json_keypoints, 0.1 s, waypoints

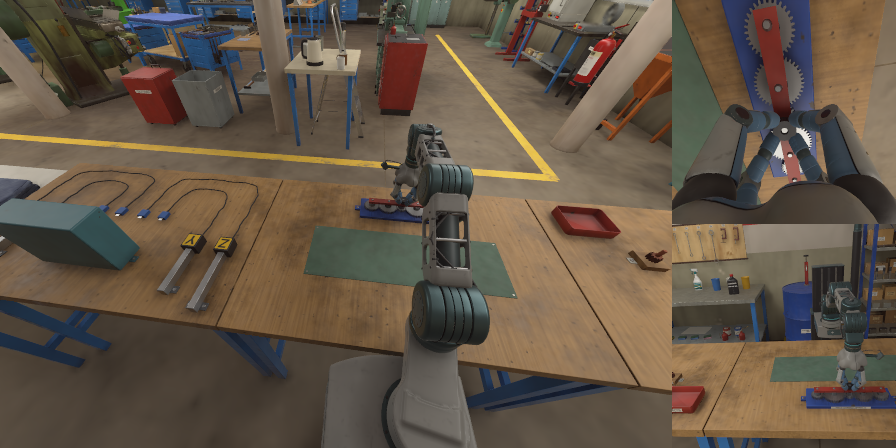R 741 -46 75, 0 0 -100, 54 -84 0, 25, tips 0 -21 157, 22 0 158, 0 23 158, -22 0 157. Base. Camera 19 169 696, 67 5 -74, 7 -100 0
{"arm": {"points": [741.0, -45.7, 195.1, 729.0, -27.4, 75.0, 753.4, -65.1, 75.2], "thumb": [0.0, -21.1, 156.7], "index": [22.3, 0.0, 157.5], "middle": [0.0, 22.7, 157.6], "ring": [-21.6, 0.0, 157.1]}, "base": [0.0, 0.0, 0.000]}

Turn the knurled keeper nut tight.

{"arm": {"points": [742.1, -46.6, 196.3, 747.9, -33.0, 76.3, 737.7, -61.5, 76.4], "thumb": [0.0, -7.6, 149.3], "index": [-1.9, 0.0, 144.2], "middle": [0.0, -2.5, 143.9], "ring": [0.9, 0.0, 144.7]}}
